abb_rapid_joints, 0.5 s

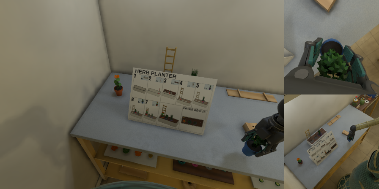R joints 151 70 19 133 -85 -69 -69, 509 -385 108, 0 0 -100, -87 -49 0, 57. Torso joints 672. Base. Head 13 43. Camera 131 17 665, 71 16 -69, 22 -97 0
MoveAbsJ [150.6,70.2,18.5,132.8,-85.3,-69.4,-69.3], vmax, fine, tool0;
g_MoveTo 57.5;
Set_torso [671.7];
Set_base [0.0,0.0,0.0];
Set_head [13.0,43.4];

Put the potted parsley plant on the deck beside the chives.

MoveAbsJ [151.9,68.9,19.7,132.0,-82.3,-70.4,-70.1], vmax, fine, tool0;
g_MoveTo 49.7;
Set_base [-0.1,0.0,0.0];
